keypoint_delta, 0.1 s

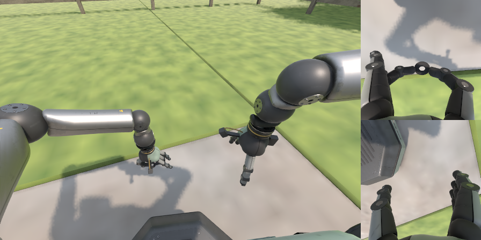R 204 434 237, -1 100 -1, 16 1 99, 126, tips 0 -75 145, 23 74 147, 0 74 147, -23 74 147. L -137 660 327, 0 100 1, -99 0 -14, 26, tips 0 25 129, 23 -87 141, 0 -18 131, -23 -83 143. Base. Head -6 46. Camera 916, 0 72 70, 100 0 0

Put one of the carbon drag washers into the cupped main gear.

R500500500 L514450498514500499485500495t500496499i500496498m500506497r500500500 B500500500
